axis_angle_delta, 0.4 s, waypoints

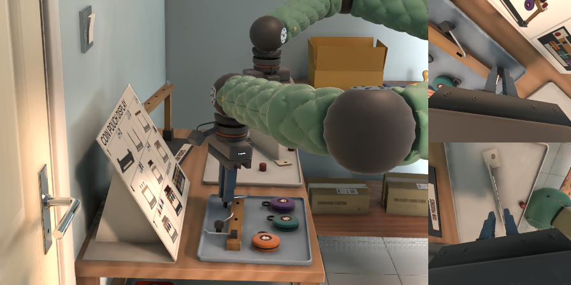R 645 -204 92, 0 0 -100, -90 -43 0, 20. L 708 164 37, 5 2 -100, 49 -87 1, 13. Camera 597 1504 611, 10 -94 -33, -99 -11 1

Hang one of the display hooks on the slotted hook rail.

right position: 0.0 0.0 0.0
left position: 0.5 -1.1 3.9; rotation: 0.02 -0.04 -1.00 1.0; gripper: 0.0
